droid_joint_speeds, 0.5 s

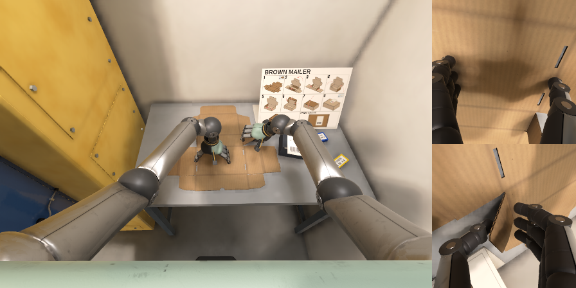R joints 35 12 -13 48 -48 -40 -23, 705 -164 886, 38 36 -85, 16 88 45, 29, tips 0 -24 145, 23 22 146, 0 22 146, -23 22 146. L joints 40 -5 -28 43 -50 -73 -11, 598 16 867, 4 0 -100, -8 100 -1, 126, tips 0 76 145, 23 -75 146, 0 -75 146, -23 -75 146. Torso joints 927. Base. Head 0 54. Camera 127 0 1643, 58 0 -81, 0 -100 0

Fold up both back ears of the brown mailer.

[0.03, -0.08, -0.01, 0.17, -0.10, -0.18, 0.17, 0.77, 0.000, 0.000, 0.000, 0.000, 0.000, 0.000, 0.000, 0.000, 0.000, 0.000, 0.000, 0.000, 0.00, 0.00, 0.00, 0.00, 0.00, 0.00, 0.00, 0.07, 0.000, 0.000, 0.000, 0.000, 0.002, 0.002, 0.000, 0.003, 0.002, 0.000, 0.000, 0.000, 0.000, 0.000, 0.000, 0.000, 0.00, 0.00]
